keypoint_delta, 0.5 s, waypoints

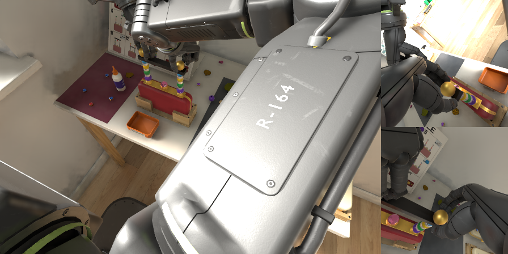R -10 388 423, 0 100 0, 60 0 80, 31, tips 13 18 105, 20 61 105, 5 61 105, -8 34 55, -18 33 50. L -120 389 475, 0 100 0, -66 0 75, 31, tips 13 -17 104, 20 -60 105, 6 -61 105, -8 -34 56, -18 -33 50. Base. Camera 644, 4 87 50, 100 -4 0

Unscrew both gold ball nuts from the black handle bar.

R500500498509500511491500489t500510498i500495499m500494499r500500500l500500500 L500500498508500490492500510t500493500i500507500m500507500r500500499l500500499 B500500500
